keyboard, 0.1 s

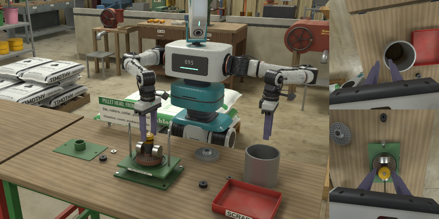R -75 689 1438, 0 100 0, -59 0 -81, 58. L 441 690 1432, 0 100 0, -45 0 -89, 34. Base. Camera 879, 0 37 93, 100 1 0

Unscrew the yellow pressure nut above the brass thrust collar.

R> x40
